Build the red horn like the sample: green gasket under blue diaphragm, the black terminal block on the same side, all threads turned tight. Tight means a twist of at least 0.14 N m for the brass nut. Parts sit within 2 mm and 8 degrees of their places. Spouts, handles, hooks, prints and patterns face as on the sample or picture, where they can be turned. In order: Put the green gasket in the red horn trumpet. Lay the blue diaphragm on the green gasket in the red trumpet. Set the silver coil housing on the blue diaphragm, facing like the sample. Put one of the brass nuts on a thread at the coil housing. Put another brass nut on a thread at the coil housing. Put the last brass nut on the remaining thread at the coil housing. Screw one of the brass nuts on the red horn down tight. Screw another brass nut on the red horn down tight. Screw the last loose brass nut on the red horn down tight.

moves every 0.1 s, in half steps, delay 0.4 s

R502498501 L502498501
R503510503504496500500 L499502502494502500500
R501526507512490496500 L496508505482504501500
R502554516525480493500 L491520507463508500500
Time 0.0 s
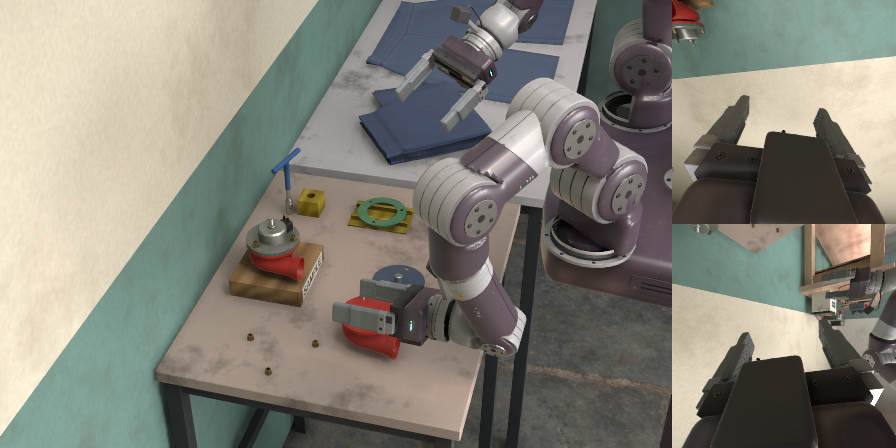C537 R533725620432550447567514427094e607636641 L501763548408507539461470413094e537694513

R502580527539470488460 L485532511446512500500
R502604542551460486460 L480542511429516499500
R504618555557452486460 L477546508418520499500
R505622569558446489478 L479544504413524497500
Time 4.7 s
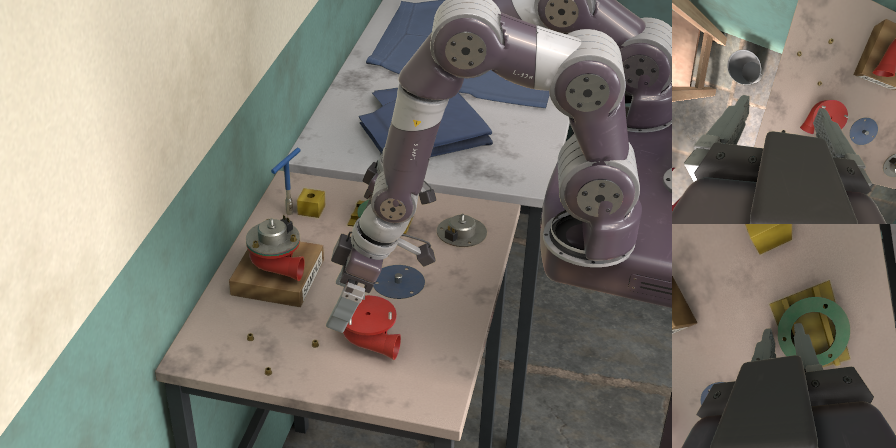C537 R513822679469594516545500589018e558704660 L497777561463593505513500599094e542659555

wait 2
R503484499
R501464496500498500500
R502434479501488498500
R504416458500476494500
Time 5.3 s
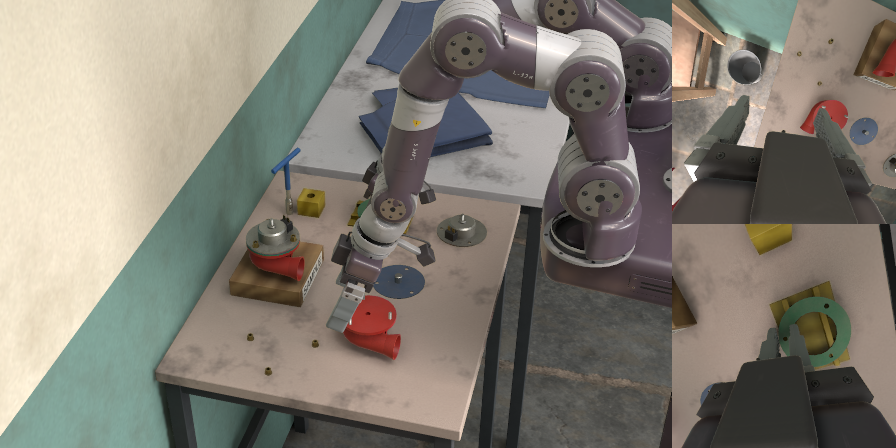C537 R513822679469594516545500589018e558704660 L497777561463593505513500599094e542659555

R504408431499462491500
R505418407500450489500
R503436387499438491500
R503456374497430492500e512464442
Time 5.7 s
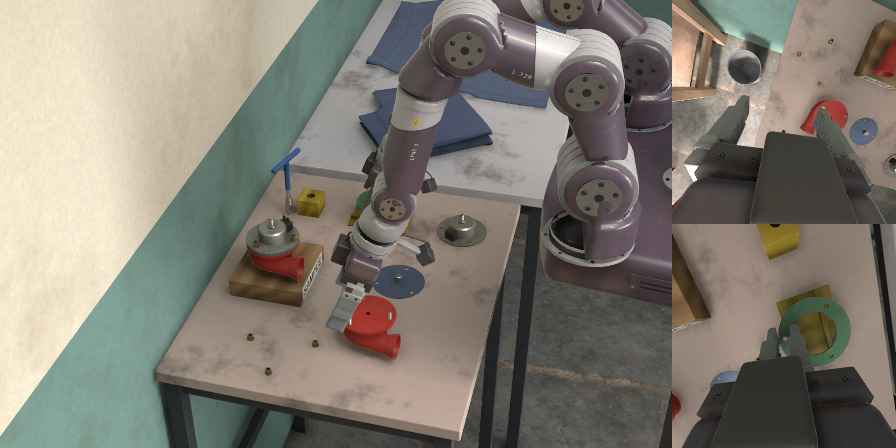C537 R512812677469594514540499592018e559697659 L497778561463593505513500599094e543659555

R504474368496426494500e513486441 Le496500500
R503486363495422496500e513500441 Le494500500
R503496365494422498500
R502498363494422500500 L502496501
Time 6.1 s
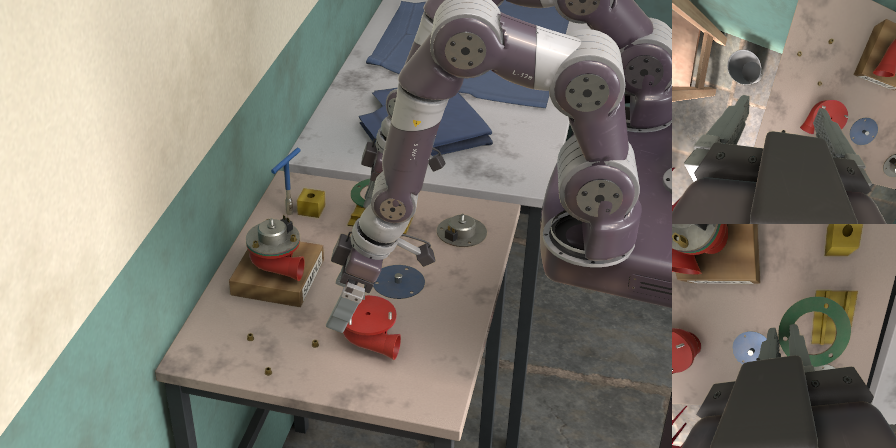C537 R513797657471596504503497600018e559680651 L497778561463593505513500599094e542659555

R503502363493422501500
R506508367494424504500
R505518375491428505500
R504524387491436507500
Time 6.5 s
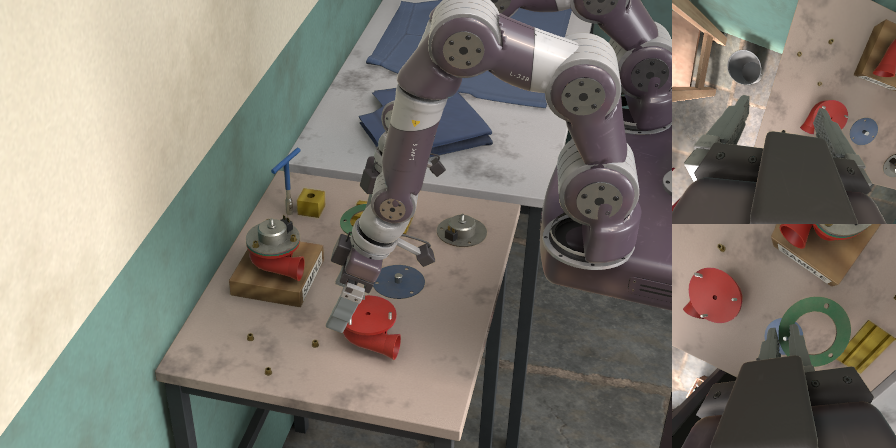C537 R513795630477596487451500587018e562679638 L497777561463593505513500599094e542658555

R502522415491454507500
R503514445493470506500
R504506474496484505500 L504498501
hold
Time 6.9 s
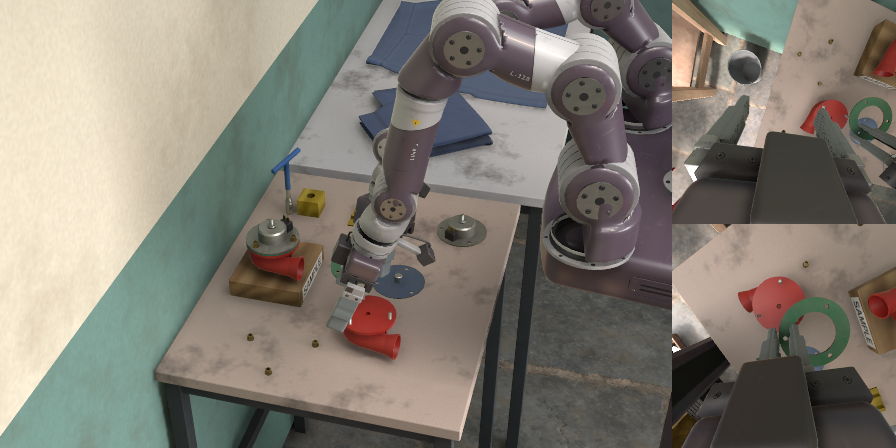C537 R514798603486595473414502551018e562685627 L497777561463593505513500599094e542658555

hold
hold
hold
R512502498502498501500
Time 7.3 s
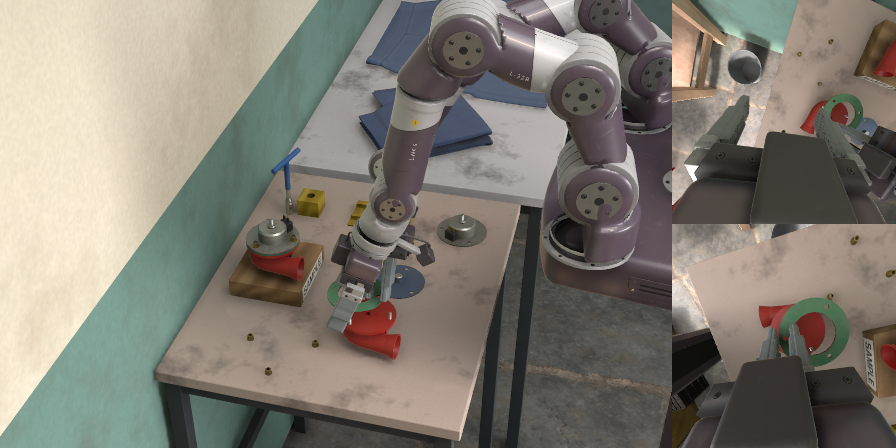C537 R514801593488594467406500534018e561691622 L497777561463593505513500599094e542658555

R520508497503496503500
R526518495505494504500
R526526495505494504500
R518526499
R508520501
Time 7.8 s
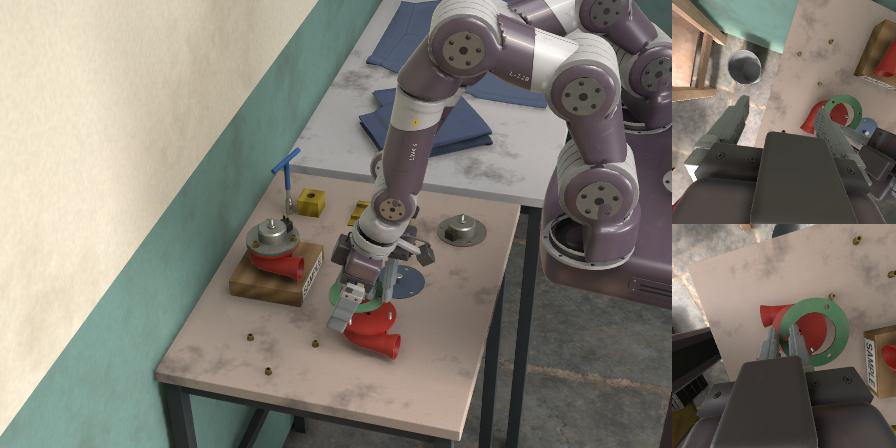C537 R515801593488594468406499533018e562691621 L497777561463593505513500599094e542658555

R504510501
hold
hold
R502498501
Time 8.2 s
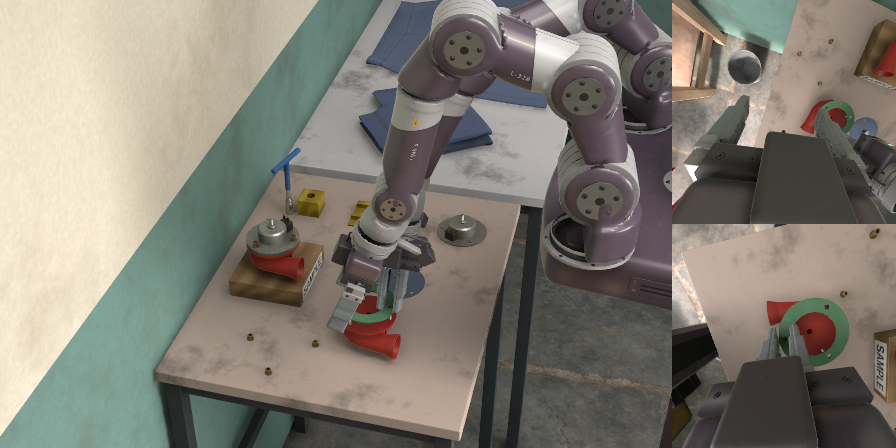C537 R519806592487594470405496530018e563693620 L497777561463593505513500599094e542658555

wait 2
R502500501
R502504501499498502500
R502504501
R503502499
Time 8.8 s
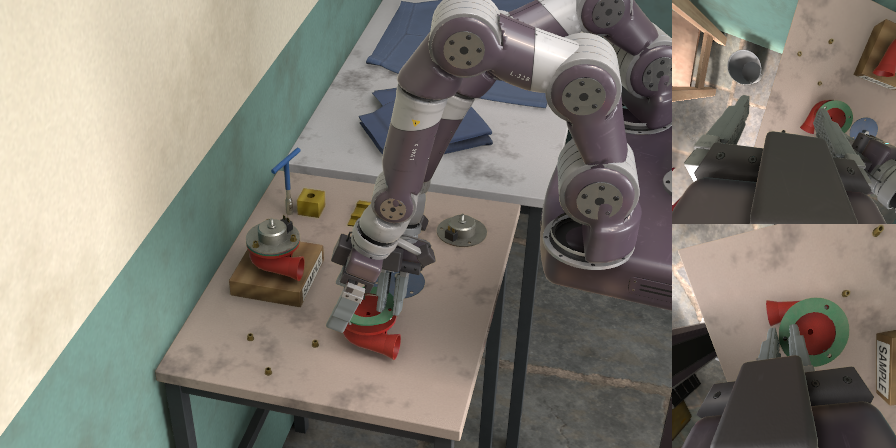C537 R519807592487594470405496530018e563695620 L497777561463593505513500599094e542658555

R504502500
hold
R503502503
hold
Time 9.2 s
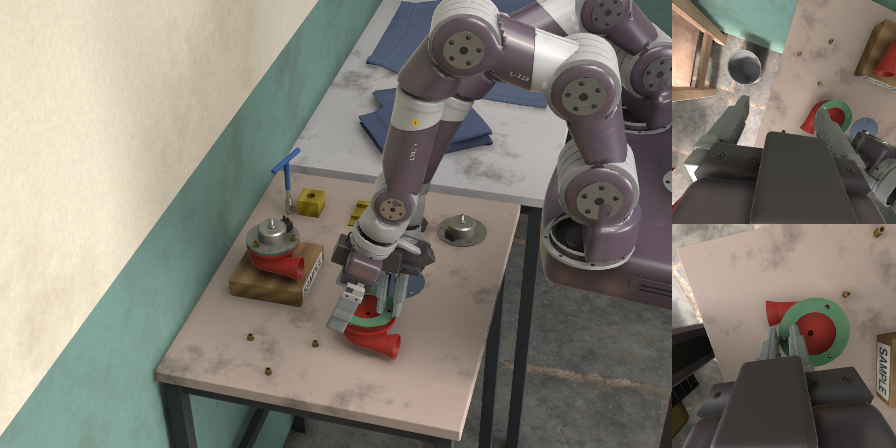C537 R519808592486594469404496529018e563696620 L497777561463593505513500599094e542658555

R503502503
R499500502
R500500500
R501500498
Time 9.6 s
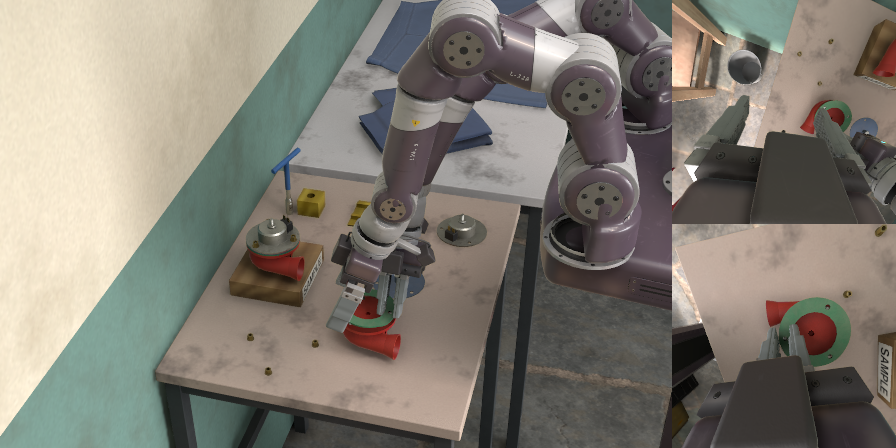C537 R519809592487594469404496529018e563696620 L497777561463593505513500599094e542658555

R503504499
R504506501
R504506501
hold
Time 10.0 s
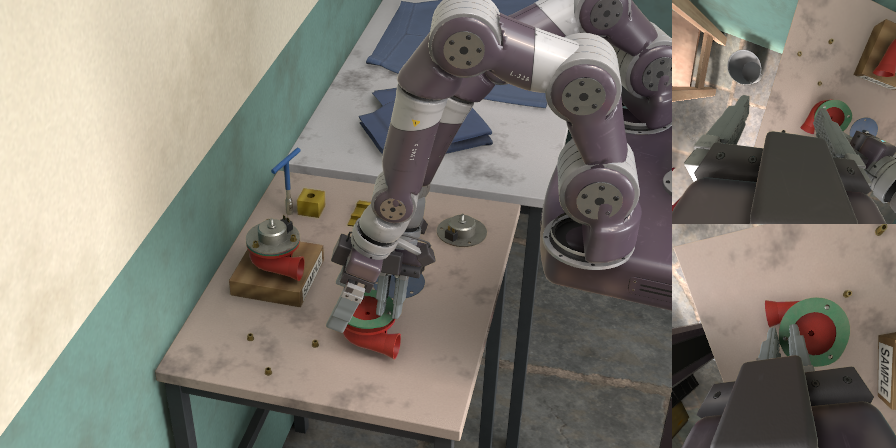C537 R519810592487594469405496529018e563697620 L497777561463593505513500599094e542658555

hold
hold
hold
R504496501
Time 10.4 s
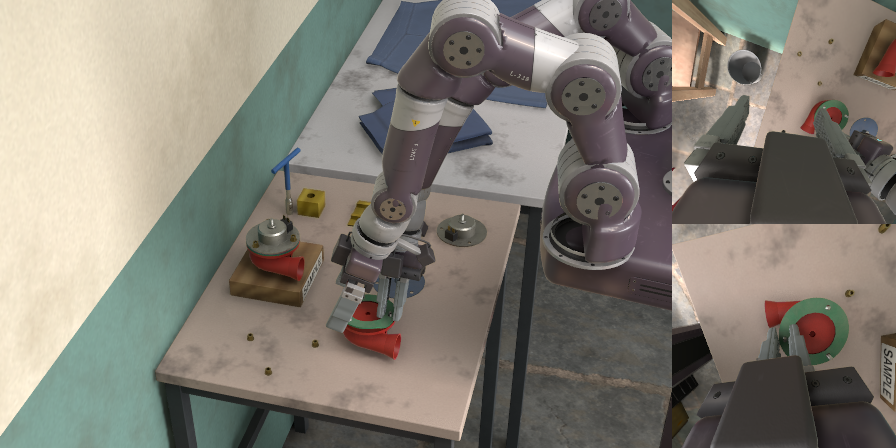C537 R519811592487594469405496529018e563698620 L497777561463593505513500599094e542658555

hold
R503496503
R501496503
R500496500
R501496498
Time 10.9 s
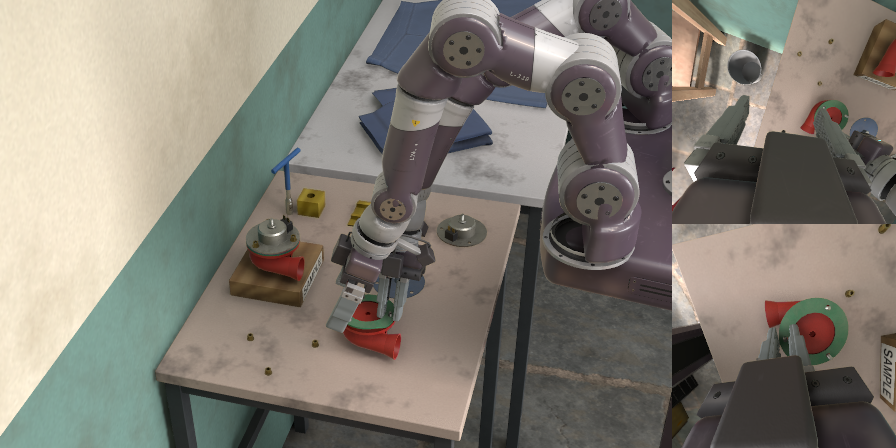C537 R519811592486594469405496529018e563698620 L497777561463593505513500599094e542658555

hold
hold
hold
R504498501
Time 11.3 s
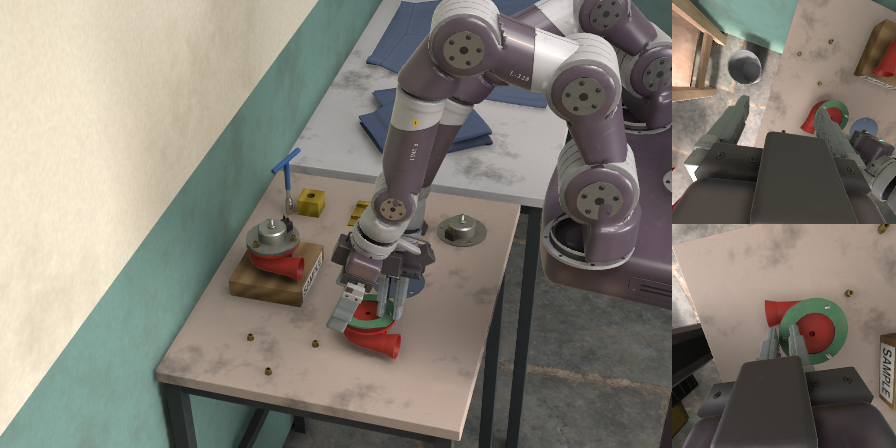C537 R519810592487594469404496529018e563697620 L497777561463593505513500599094e542658555

hold
hold
hold
hold
R504498501
